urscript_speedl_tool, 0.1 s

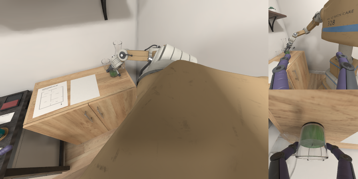R -191 537 656, -34 76 56, -85 0 -52, 72, tips 0 -47 146, 0 41 147. L -334 331 -28, 78 7 62, 61 9 -79, 126, tips 0 75 146, 0 -74 147. Camera 603, 0 78 62, 100 0 0

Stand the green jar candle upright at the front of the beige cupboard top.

speedl(in_tool([0.056, -0.014, -0.146, -0.20, 0.01, -0.24]), a=5) # right
rq_move(141) # right
set_thumb([0.000, 0.000, 0.000]) # right
set_index([0.000, 0.000, 0.000]) # right
speedl(in_tool([0.000, 0.000, 0.000, 0.00, 0.00, 0.00]), a=5) # left
rq_move(0) # left
set_thumb([0.000, 0.000, 0.000]) # left
set_index([0.000, 0.000, 0.000]) # left
